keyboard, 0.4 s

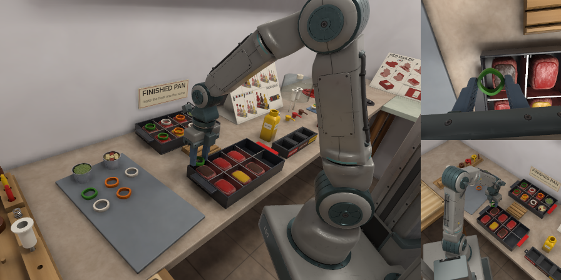R 20 487 659, -1 100 0, 71 1 71, 41. Base. Camera 578, 6 53 85, 99 -12 0

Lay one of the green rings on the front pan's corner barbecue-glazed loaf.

> d22 f12 w5 e1 x2
